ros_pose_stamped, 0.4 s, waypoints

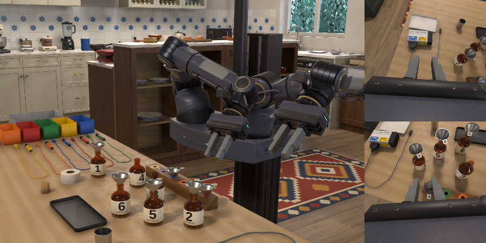R 432 348 147, 71 18 -68, 24 -97 0, 26. L 461 586 221, 75 0 -67, 0 -100 0, 26. Camera 1227 1161 499, -63 -75 -22, -77 64 1
right_pose: {position: {x: 0.4319, y: 0.3478, z: 0.1473}, orientation: {x: -0.910, y: -0.111, z: -0.397, w: 0.050}}
right_gripper: {position: 0.0257}
left_pose: {position: {x: 0.4608, y: 0.5855, z: 0.2211}, orientation: {x: 0.913, y: 0.000, z: 0.408, w: 0.001}}
left_gripper: {position: 0.0256}

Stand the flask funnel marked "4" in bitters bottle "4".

right_pose: {position: {x: 0.4048, y: 0.3406, z: 0.0995}, orientation: {x: -0.922, y: -0.001, z: -0.387, w: -0.001}}
left_pose: {position: {x: 0.4608, y: 0.5851, z: 0.2213}, orientation: {x: 0.913, y: 0.000, z: 0.408, w: 0.001}}
